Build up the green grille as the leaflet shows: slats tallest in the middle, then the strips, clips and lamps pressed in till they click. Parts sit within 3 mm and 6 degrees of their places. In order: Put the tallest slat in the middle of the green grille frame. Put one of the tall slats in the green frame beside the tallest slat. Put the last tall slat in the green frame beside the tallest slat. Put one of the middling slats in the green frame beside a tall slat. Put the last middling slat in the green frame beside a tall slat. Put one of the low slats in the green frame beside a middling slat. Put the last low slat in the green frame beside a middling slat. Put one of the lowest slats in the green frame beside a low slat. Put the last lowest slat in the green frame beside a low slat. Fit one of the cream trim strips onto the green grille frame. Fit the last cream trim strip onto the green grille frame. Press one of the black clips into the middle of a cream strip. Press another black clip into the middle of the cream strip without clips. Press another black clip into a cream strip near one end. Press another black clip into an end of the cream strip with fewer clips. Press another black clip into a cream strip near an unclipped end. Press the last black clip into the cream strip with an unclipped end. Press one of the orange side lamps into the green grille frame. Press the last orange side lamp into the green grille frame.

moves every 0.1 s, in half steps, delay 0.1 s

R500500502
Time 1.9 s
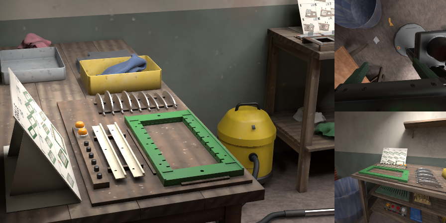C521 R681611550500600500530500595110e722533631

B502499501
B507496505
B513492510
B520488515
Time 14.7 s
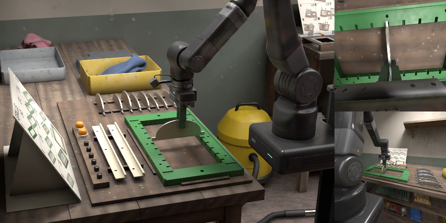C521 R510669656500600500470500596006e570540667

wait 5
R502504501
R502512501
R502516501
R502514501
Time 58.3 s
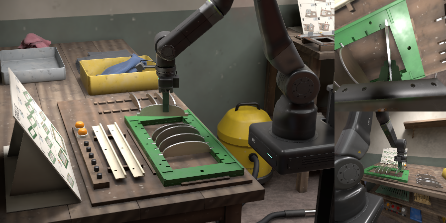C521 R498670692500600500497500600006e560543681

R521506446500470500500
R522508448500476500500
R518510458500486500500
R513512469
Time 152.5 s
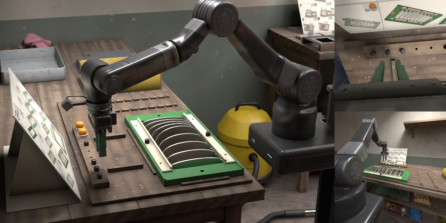C521 R451669605501600501470500595027e533577638

R489528491
R498522499
R501510503
hold
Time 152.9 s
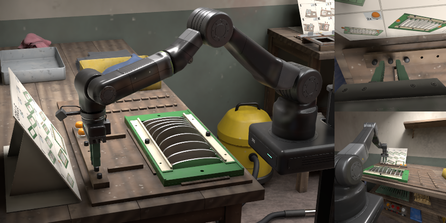C521 R448675603500600500470500595027e529583636

hold
R504506502
R506514502
R505520504
R501520503
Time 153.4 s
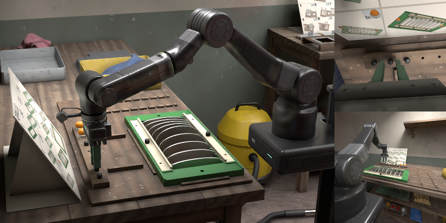C521 R449676603500600500470500595027e529584635

R502514501
R502508501
hold
hold
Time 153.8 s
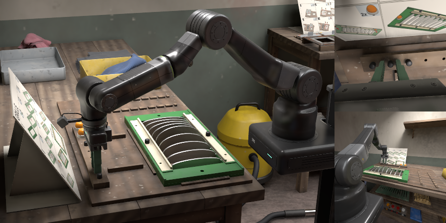C521 R449680603500600500470500595027e528585635

R501498503500500500473
hold
hold
hold
hold
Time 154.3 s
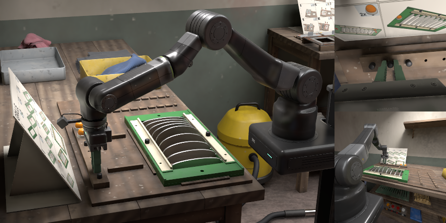C521 R449680603500600500470500595014e528585635

hold
R502496501
R502484501
R502472501
R506466502
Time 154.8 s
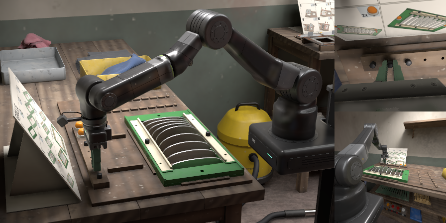C521 R449679603500600500470500595013e528585635

R511466505
R535468509
R564474514
R585480519
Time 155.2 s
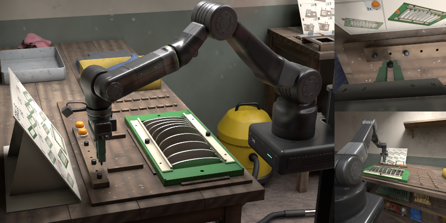C521 R454671604500600500470500595013e532579637

R598492524
R603500524
R604502522
R600504521
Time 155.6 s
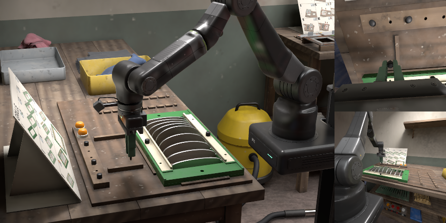C521 R476670609500600500470500595013e545563641

R589506520
R565506517
R541506511
R520504504
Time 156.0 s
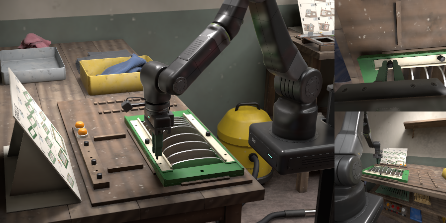C521 R493672613500600500470500595013e556554644

hold
R502498501
hold
R501500503
R501506503
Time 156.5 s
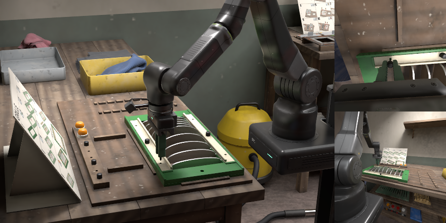C521 R494672613500600500470500595013e557553644

R501516503
R500522500
R502524501
R501520503
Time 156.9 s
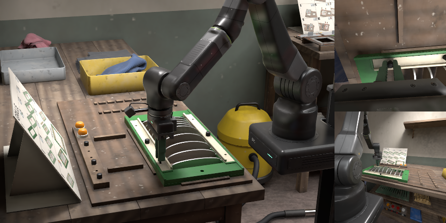C521 R494676613500600500470500595013e556555643

R501516503
R502514501
R504518502
R504518502
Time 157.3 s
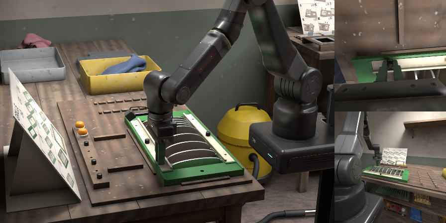C521 R494679613500600500470500595013e554556642

R502516501500502500500
R502506501
R502494501
R502492501
